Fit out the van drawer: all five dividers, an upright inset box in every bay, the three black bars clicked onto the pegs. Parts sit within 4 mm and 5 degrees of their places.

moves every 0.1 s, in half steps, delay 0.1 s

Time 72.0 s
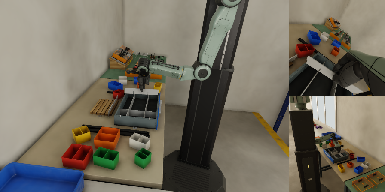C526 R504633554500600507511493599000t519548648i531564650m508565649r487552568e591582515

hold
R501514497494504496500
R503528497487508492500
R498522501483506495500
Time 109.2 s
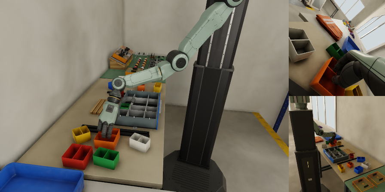C526 R462649444479598499487497401004t520545649i530568651m508568650r487549579e550563498

Rt500505499i500497499m500495500
R500498500i500496498m500499499
R500494500t501510496i499495497m499497497r500500498
R500470500t501516494i498492497m499495496r500500496
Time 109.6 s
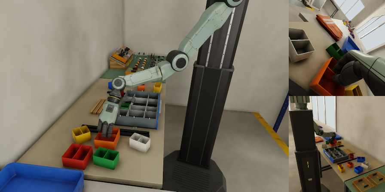C526 R462649444479598499487497401000t520547649i531565650m508566650r487549579e550563498

R500446500t502516494i498492497m499493496
R503426501m500493497r500500497
R501416502r500500497
R500426500r500500497
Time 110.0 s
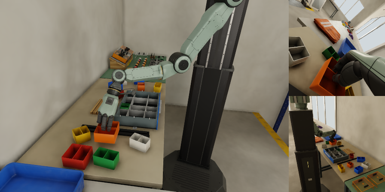C526 R462636445479598499487496401000t520548648i531564650m508566649r487549575e554566499

R497442499r500501497
R499468498r500501497
hold
Rr500501497
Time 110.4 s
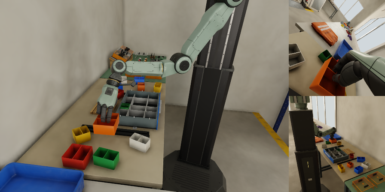C526 R462626444479598499487497401000t520548648i531564650m509566649r487550571e555567499

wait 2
Rr500501498
hold
R498498501
hold
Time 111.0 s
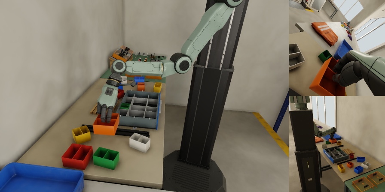C526 R462626444479598499487497401000t520548648i531564650m509566649r487552567e555567499

hold
hold
R509500520
R518500544
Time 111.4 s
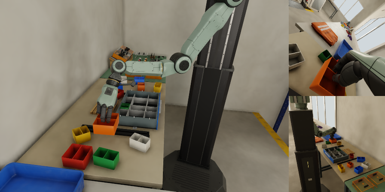C526 R461626445479598499487497401000t520548648i531564650m509566649r487552567e555567499

R529500570498502501500
R536498587
R542502600
R542502606
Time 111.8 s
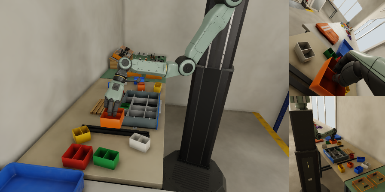C526 R468626461478598498487495401000t520548648i531564650m509566649r487552567e563573506

R543502608
R544500610499502498500
R544502612
R546502609
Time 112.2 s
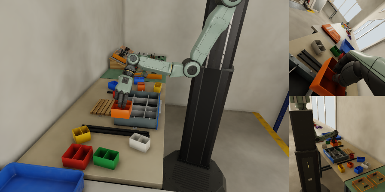C526 R478626485478598498486494401000t520548648i531564650m509566649r487552567e574578515

R546500609
R544500610
R544502610501502497500
R544502610
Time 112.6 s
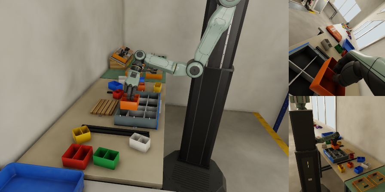C526 R488626509478598497485494401000t520548648i531564650m509566649r487552567e582580520

R544504610
R542508606
R536512587499500498500
R525514563
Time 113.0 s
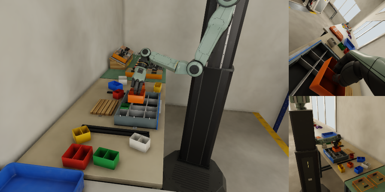C526 R497627532478598497485494401000t520548648i531564650m509566649r487552567e585580526

R514512538
R507506519
R503502508
R501500504t503515495m499493497
